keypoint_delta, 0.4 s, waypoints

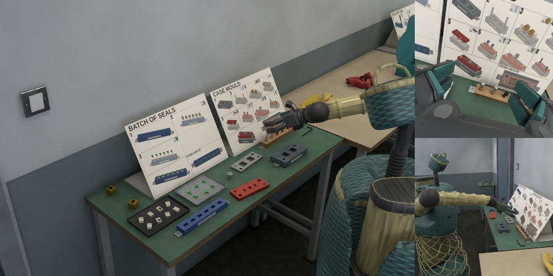R 294 920 1714, -65 51 56, 66 1 75, 112. Base. Camera 1058, 0 50 86, 100 0 0

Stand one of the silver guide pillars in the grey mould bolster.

R496505498504504513514501504 B500500500
